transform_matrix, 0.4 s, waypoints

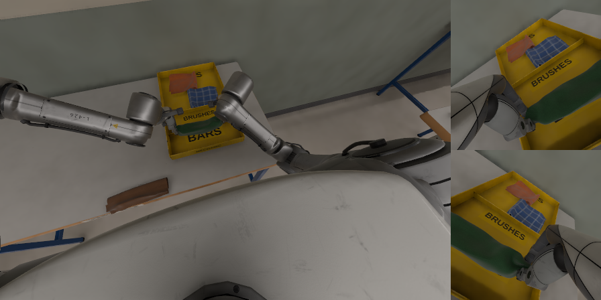R 519 -140 916, -17 8 -98, 98 -3 -18, 0, tips 17 39 134, 19 54 135, 7 48 68, -12 46 60. L 525 73 916, -18 -6 -98, -98 3 18, 0, tips 16 -37 135, 19 -53 135, 7 -49 68, -11 -47 60. Base. Camera 115 -19 1462, 41 -14 -90, -31 -95 0
right matrix: 0.038 0.984 -0.174 0.519 0.997 -0.025 0.076 -0.140 0.070 -0.177 -0.982 0.916; gripper: 0.000; thumb: 0.017 0.039 0.134; index: 0.019 0.054 0.135; middle: 0.007 0.048 0.068; ring: -0.012 0.046 0.060
left matrix: -0.014 -0.984 -0.180 0.525 -0.998 0.025 -0.062 0.073 0.066 0.179 -0.982 0.916; gripper: 0.000; thumb: 0.016 -0.037 0.135; index: 0.019 -0.053 0.135; middle: 0.007 -0.049 0.068; ring: -0.011 -0.047 0.060
base: 0.000 0.000 0.000

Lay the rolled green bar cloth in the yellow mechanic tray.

right matrix: 0.036 0.991 -0.131 0.529 0.997 -0.027 0.071 -0.155 0.067 -0.133 -0.989 0.868; thumb: 0.023 0.081 0.111; index: 0.028 0.012 0.107
left matrix: -0.019 -0.992 -0.126 0.534 -0.998 0.028 -0.064 0.058 0.067 0.124 -0.990 0.867; thumb: 0.022 -0.082 0.112; index: 0.027 -0.012 0.107; middle: 0.007 -0.048 0.068
